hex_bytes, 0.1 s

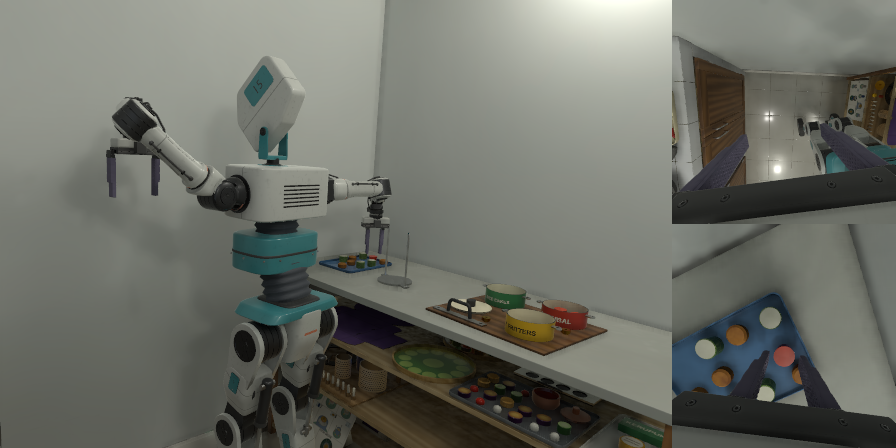R 208 469 2294, 0 100 0, 99 0 15, 52. L -621 165 1512, 0 100 0, 62 0 79, 128. Base. Camera 527, 1 15 99, 100 -6 0

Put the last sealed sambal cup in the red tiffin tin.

7FE7FF85380080080097A800800800800800800000800800800
